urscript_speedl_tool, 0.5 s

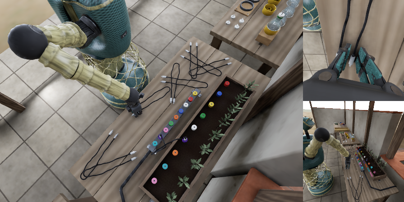R -152 1082 411, 0 100 0, 56 0 -83, 25. Camera 1100, -5 91 41, 100 5 0

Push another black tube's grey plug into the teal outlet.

speedl(in_tool([0.000, -0.001, -0.001, -0.01, 0.01, 0.00]), a=5)
rq_move(255)
